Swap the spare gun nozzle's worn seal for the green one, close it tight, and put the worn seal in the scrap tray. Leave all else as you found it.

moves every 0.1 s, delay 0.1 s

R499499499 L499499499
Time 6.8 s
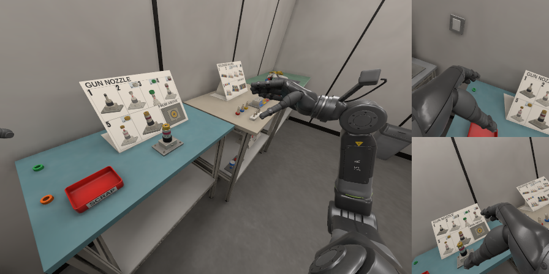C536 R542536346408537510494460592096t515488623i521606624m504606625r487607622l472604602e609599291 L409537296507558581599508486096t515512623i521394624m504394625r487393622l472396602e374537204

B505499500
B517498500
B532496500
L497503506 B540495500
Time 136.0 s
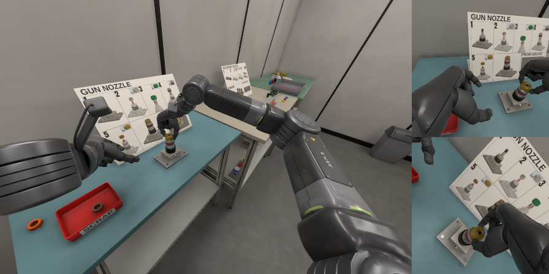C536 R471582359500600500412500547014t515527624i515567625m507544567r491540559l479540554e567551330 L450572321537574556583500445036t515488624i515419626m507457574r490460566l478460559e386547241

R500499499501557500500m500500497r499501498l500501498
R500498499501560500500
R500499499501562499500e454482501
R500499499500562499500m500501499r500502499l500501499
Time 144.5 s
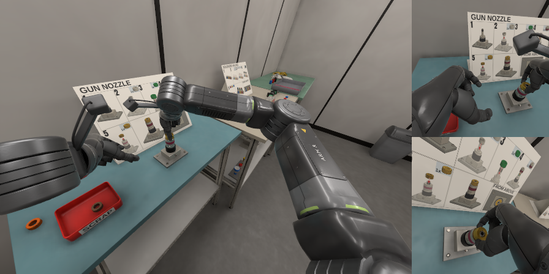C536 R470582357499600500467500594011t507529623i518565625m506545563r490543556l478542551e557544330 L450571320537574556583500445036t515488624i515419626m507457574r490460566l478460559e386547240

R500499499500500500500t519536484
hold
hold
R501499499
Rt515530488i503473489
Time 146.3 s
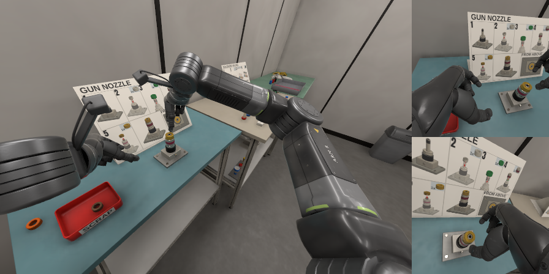C536 R474567359484599494468500595034t515513624i515580625m506544573r490540564l479539558e563542329 L450571320537574556583500445036t515488624i515419626m507457574r490460566l478460559e387547241

R548488511493500518500m500500501r500500501e559517484
R547491510494500517500e555519481
R541493509495500515500
R531494507496500511500
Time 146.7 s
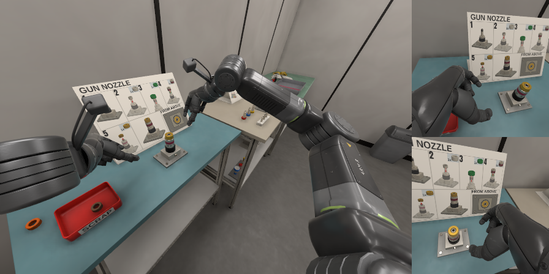C536 R490563363461591487468500595033t515514624i515579625m506544574r490540566l478539559e585548324 L450571320537574556583500444036t515488624i515419626m507457574r490460566l478460559e386547240

R521495504497500508500
R510496501
R504499500
hold
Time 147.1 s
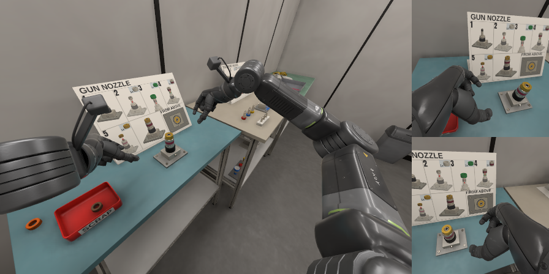C536 R497562364453587484468500595033t514514624i515579625m506544574r490540566l478539559e594552319 L450571320537574556583500445036t515488624i515419626m507457574r490460566l478460559e386547240

hold
hold
R500498498
hold
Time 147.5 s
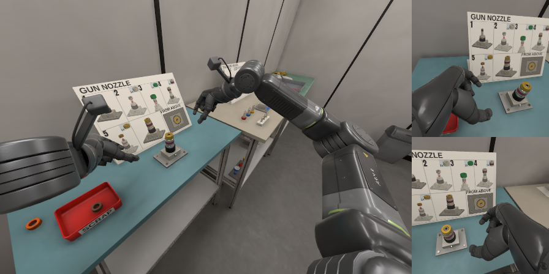C536 R498562365453587484468500595033t514514624i515579625m506544574r490540566l478539559e595552319 L450571320537574556583500445036t515488624i515419626m507457574r490460566l478460559e386547240

hold
hold
hold
hold
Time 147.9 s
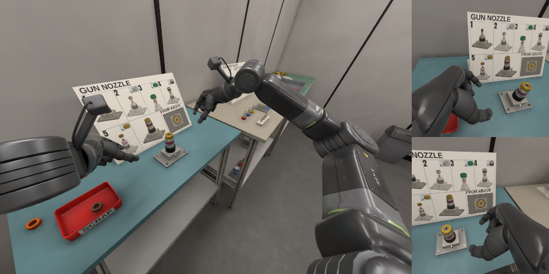C536 R498562364453587484468500595033t514514624i515579625m506544574r490540566l478539559e595552319 L450571320537574556583500445036t515488624i515419626m507457574r490460566l478460559e386547240

done
